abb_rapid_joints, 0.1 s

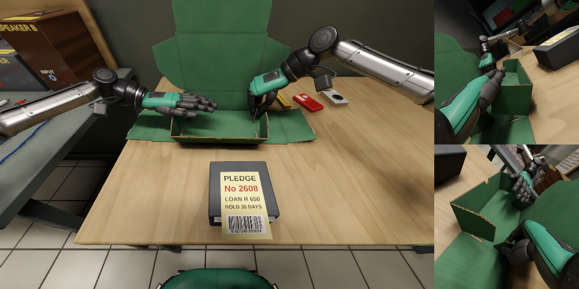R joints 103 46 -76 85 109 -68 -54, 620 -124 41, 14 1 -99, 6 100 2, 0, tips 14 42 123, 16 53 126, 7 46 60, -10 43 56, -22 42 51. L joints 95 53 -79 89 143 -60 -68, 558 90 31, -9 -47 -88, -8 88 -46, 29, tips 54 -104 75, 27 -143 97, 4 -153 102, -18 -145 98, -40 -123 85. Torso joints 95. Base. Head 0 30. Camera 233 1 332, 65 0 -76, 0 -100 0
T_ROB_R: MoveAbsJ [103.1,45.6,-76.3,84.7,109.2,-68.1,-54.0], vmax, fine, tool0;
T_ROB_R: g_MoveTo 0.0;
T_ROB_R: Set_thumb [14.3,42.4,122.6];
T_ROB_R: Set_index [16.3,53.4,125.8];
T_ROB_R: Set_middle [6.8,45.7,60.0];
T_ROB_R: Set_ring [-10.0,42.7,55.8];
T_ROB_R: Set_little [-21.9,42.0,51.1];
T_ROB_L: MoveAbsJ [94.9,53.1,-78.9,88.7,142.6,-59.7,-68.2], vmax, fine, tool0;
T_ROB_L: g_MoveTo 28.9;
T_ROB_L: Set_thumb [54.2,-104.3,74.6];
T_ROB_L: Set_index [27.0,-143.4,97.2];
T_ROB_L: Set_middle [3.9,-152.9,102.2];
T_ROB_L: Set_ring [-17.5,-144.7,97.5];
T_ROB_L: Set_little [-39.6,-122.8,84.8];
Set_torso [94.8];
Set_base [0.0,0.0,0.0];
Set_head [0.0,29.7];

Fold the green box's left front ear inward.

T_ROB_R: MoveAbsJ [101.9,44.4,-76.9,81.8,110.1,-68.9,-55.2], vmax, fine, tool0;
T_ROB_R: g_MoveTo 0.3;
T_ROB_R: Set_thumb [21.7,81.0,97.6];
T_ROB_R: Set_index [27.2,8.8,94.0];
T_ROB_R: Set_middle [6.5,44.7,62.7];
T_ROB_R: Set_ring [-10.4,42.6,56.0];
T_ROB_R: Set_little [-21.4,41.6,51.2];
T_ROB_L: MoveAbsJ [96.3,48.9,-81.7,82.0,144.6,-62.5,-67.6], vmax, fine, tool0;
T_ROB_L: g_MoveTo 29.5;
T_ROB_L: Set_thumb [56.2,-104.2,74.6];
T_ROB_L: Set_index [27.1,-143.3,97.2];
T_ROB_L: Set_middle [3.9,-153.0,102.0];
T_ROB_L: Set_ring [-17.6,-144.8,97.4];
Set_torso [93.4];
